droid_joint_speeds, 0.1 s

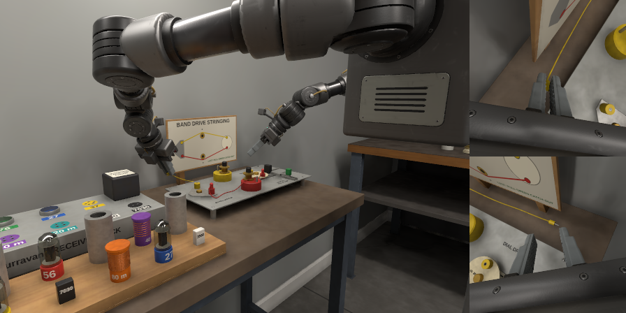R joints 81 38 -102 97 -28 -21 -82, 653 -144 93, 56 44 -70, 61 -79 0, 35. L joints 83 32 -102 67 -42 18 -116, 684 201 74, 23 -53 -82, -92 -40 0, 8. Torso joints 776. Base. Camera -110 659 309, 71 -67 -21, -68 -73 0

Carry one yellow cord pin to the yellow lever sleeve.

[0.00, 0.00, 0.00, 0.00, 0.00, -0.01, 0.00, 0.68, 0.14, 0.08, 0.25, 0.67, -0.11, -0.36, 0.49, 1.00, 0.000, 0.000, 0.000, 0.00]
